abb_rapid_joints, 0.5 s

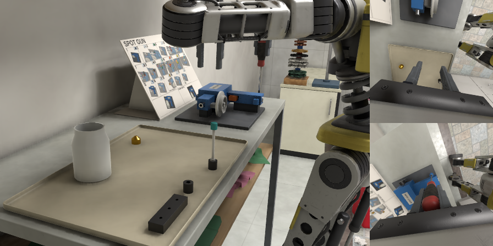R joints 108 36 -96 116 105 -89 161, 365 -108 223, 1 -2 -100, -99 -14 -1, 29. L joints 83 63 -66 129 99 -106 -8, 329 231 223, 0 0 -100, -97 -26 0, 46. Torso joints 466. Base. Camera -328 1050 391, 64 -70 -31, -74 -68 1
T_ROB_R: MoveAbsJ [108.4,36.4,-96.2,116.3,104.7,-88.9,160.7], vmax, fine, tool0;
T_ROB_R: g_MoveTo 28.8;
T_ROB_L: MoveAbsJ [83.0,62.5,-65.7,129.2,98.8,-105.9,-7.9], vmax, fine, tool0;
T_ROB_L: g_MoveTo 45.7;
Set_torso [466.5];
Set_base [0.0,0.0,0.0];

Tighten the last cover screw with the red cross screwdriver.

T_ROB_R: MoveAbsJ [109.1,36.5,-95.7,116.2,105.5,-89.4,153.8], vmax, fine, tool0;
T_ROB_R: g_MoveTo 18.8;
T_ROB_L: MoveAbsJ [82.9,62.6,-65.8,129.3,98.8,-105.8,-7.9], vmax, fine, tool0;
Set_base [0.0,-0.1,0.0];
